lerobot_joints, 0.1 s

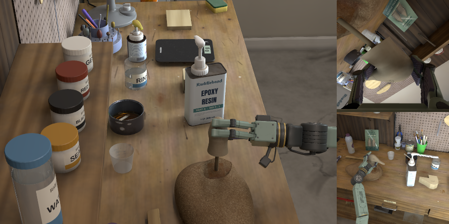R joints 96 75 -72 126 -153 42 -77, 777 -272 1090, 99 -15 0, 10 65 75, 84. Torso joints 610. Base. Camera 971 848 1980, -5 -80 -59, -100 7 0
{"j1.pos": 96.0, "j2.pos": 75.5, "j3.pos": -71.8, "j4.pos": 125.7, "j5.pos": -153.4, "j6.pos": 41.7, "j7.pos": -77.3, "grip.pos": 70, "t1.pos": 610.3, "forward.pos": 0.0, "left.pos": 0.0, "turn_left.pos": 0.0}

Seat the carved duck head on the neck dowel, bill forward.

{"j1.pos": 95.8, "j2.pos": 75.3, "j3.pos": -71.7, "j4.pos": 125.9, "j5.pos": -153.7, "j6.pos": 42.0, "j7.pos": -77.3, "grip.pos": 58, "t1.pos": 610.3, "forward.pos": 0.1, "left.pos": 0.0, "turn_left.pos": 0.0}
